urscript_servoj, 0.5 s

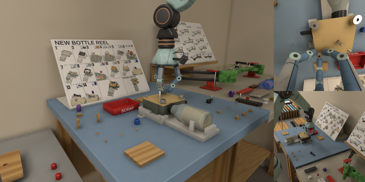R joints -18 21 110 -4 42 -32, 422 144 79, 0 0 -100, 60 80 0, 20, tips 0 -18 146, 16 9 147, -16 10 146. Torso joints 283. Base. Camera -22 610 243, 77 -58 -26, -60 -80 -1
servoj([-0.3228, 0.3660, 1.9198, -0.0615, 0.7349, -0.5599])
rq_move(218)
set_thumb([0.000, -0.018, 0.146])
set_index([0.016, 0.009, 0.147])
set_middle([-0.016, 0.010, 0.146])
set_torso([0.283])
set_base([0.000, 0.000, 0.0000])

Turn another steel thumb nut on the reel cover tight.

servoj([-0.3231, 0.3677, 1.9186, -0.0628, 0.7365, -1.6700])
set_index([0.015, 0.010, 0.147])
set_middle([-0.016, 0.009, 0.146])
set_base([0.000, 0.000, -0.0001])
